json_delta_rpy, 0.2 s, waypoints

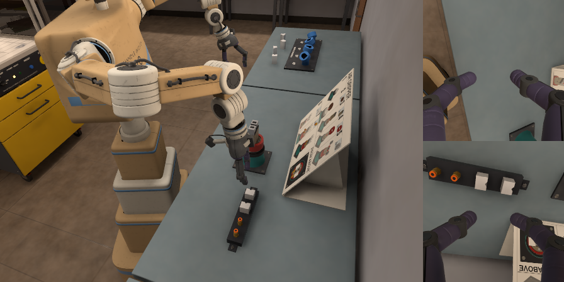R 440 -388 158, 17 -2 -99, 19 98 1, 39, tips 0 -28 146, 0 28 147. L 451 241 180, 41 -3 -91, 85 -36 39, 40, tips 0 28 146, 0 -28 147. Base. Camera 400 -981 780, -6 76 -64, 100 2 -7

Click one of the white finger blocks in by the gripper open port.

{"right": {"position": {"x": -3.5, "y": -13.4, "z": -24.5}, "rotation": {"roll": 4.1, "pitch": 5.1, "yaw": -41.6}, "index": {"index_x": 0.0, "index_y": 0.3, "index_z": 0.1}}, "left": {"position": {"x": -0.3, "y": -0.3, "z": -0.3}, "grip": 0.31, "thumb": {"thumb_x": 0.0, "thumb_y": 0.3, "thumb_z": -0.9}, "index": {"index_x": 0.0, "index_y": 0.8, "index_z": -0.7}}, "base": {"forward": -0.1, "left": 0.2, "turn_left": 0.0}}
